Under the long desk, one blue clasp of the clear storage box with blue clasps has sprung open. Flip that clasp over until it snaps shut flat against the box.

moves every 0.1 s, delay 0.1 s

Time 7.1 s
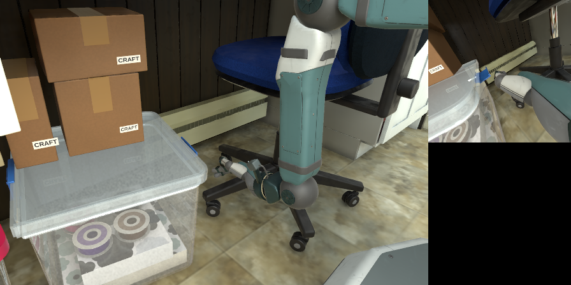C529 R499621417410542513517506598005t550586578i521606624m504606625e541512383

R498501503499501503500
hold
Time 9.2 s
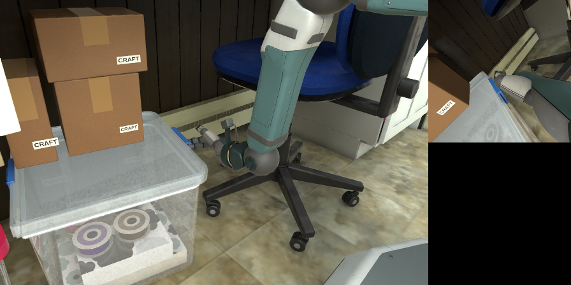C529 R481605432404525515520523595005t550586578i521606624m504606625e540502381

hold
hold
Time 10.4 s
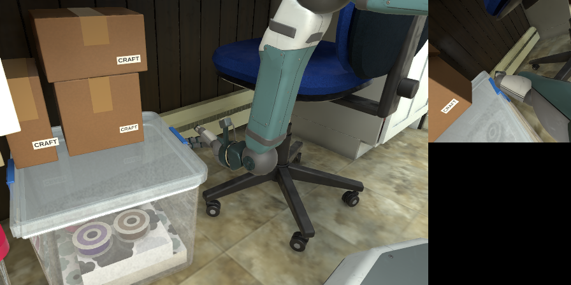C529 R480604431404524514519523595006t550586578i521609623m504606625e539503381

hold
hold
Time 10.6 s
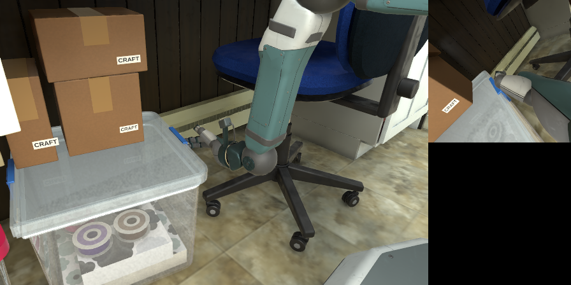C529 R480604431404524514519523595007t550586578i521609623m504606625e539503381

R502501500500500500500t507491510i500485503m500485500
R508501500500501500500t507461535i500490503m500497500
R515500493t481421547i500495502m500504500
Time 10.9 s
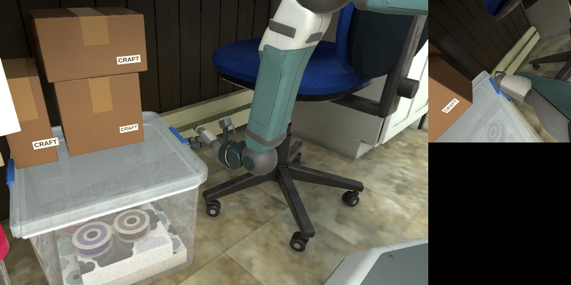C529 R482605432404524515520523595010t558575591i521601625m504598626e540503382

R520498484501500501500t463417534i500500501
R525497474t462445513i500504499
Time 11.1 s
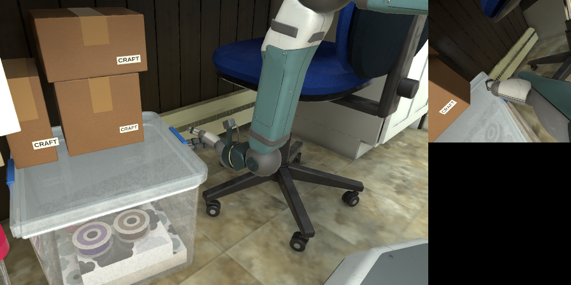C529 R484604430404524515521523595056t550532622i521601626m504604626e540501382

R529497465501499501500t479470497i500504499
R530495459502498502500t489487497
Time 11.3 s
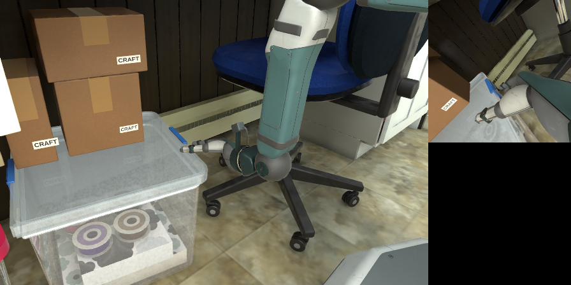C529 R491604422404523515520522595095t522495625i521604625m504606626e540500381

R530495456502498502500
R530496455502498502500
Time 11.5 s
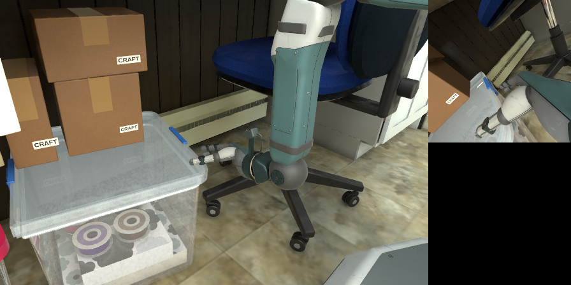C529 R497602412403522514519520596096t517489623i521605624m504606626e539500381

R529496458501498502500
R526496463501498502500
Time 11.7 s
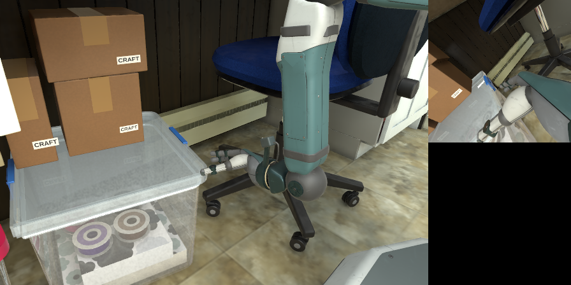C529 R503602404403521513517520597096t516488623i521605624m504606626e538501380

R521497469501498502500
R514499479
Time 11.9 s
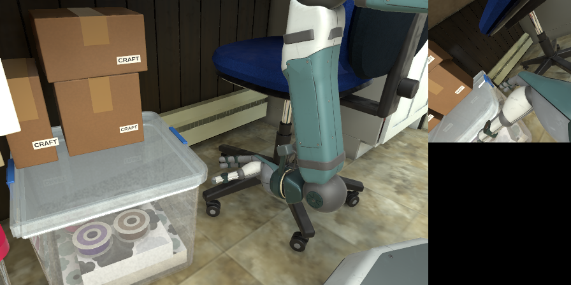C529 R507601398403520512516519597096t516488623i521605624m504606626e537503379

R508499488
R503499494
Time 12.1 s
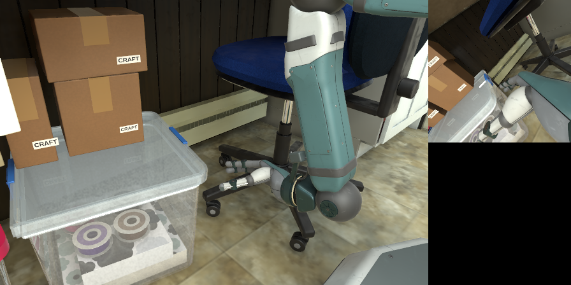C529 R509601394403519511515519597096t515488623i521606624m504606626e537504379

hold
hold
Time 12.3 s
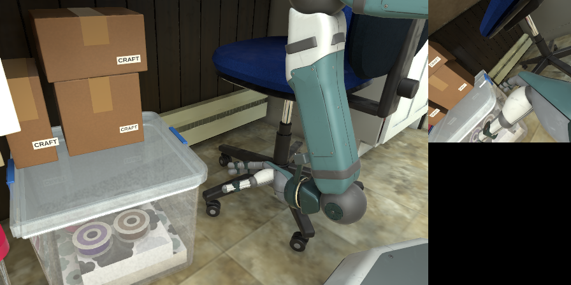C529 R510600393402519511515519597096t515488623i521606624m504606626e537504379

hold
hold
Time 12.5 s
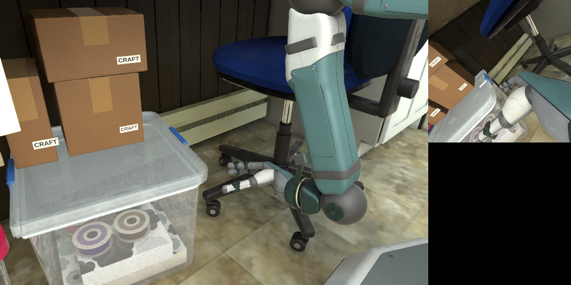C529 R510600393402519511515519597096t515488623i521606624m504606626e537504379

hold
hold
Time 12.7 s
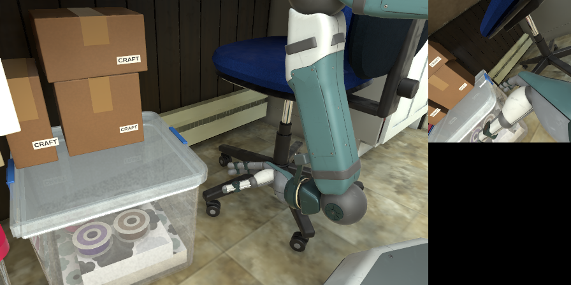C529 R510600393402519511515519597096t515488623i521606624m504606626e537504379

hold
hold
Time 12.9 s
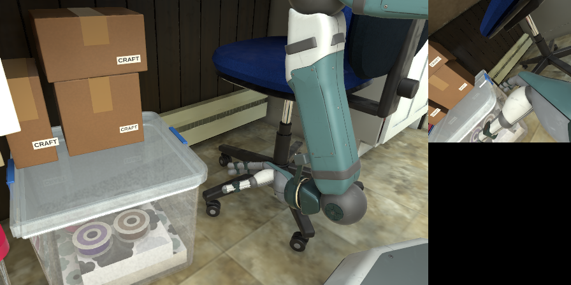C529 R510600393402519511515519597096t515488623i521606624m504606626e537504379

hold
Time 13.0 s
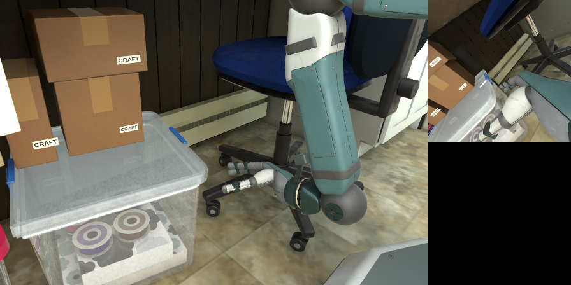C529 R510600393402519511515519597096t515488623i521606624m504606626e537504379

hold
hold
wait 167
done
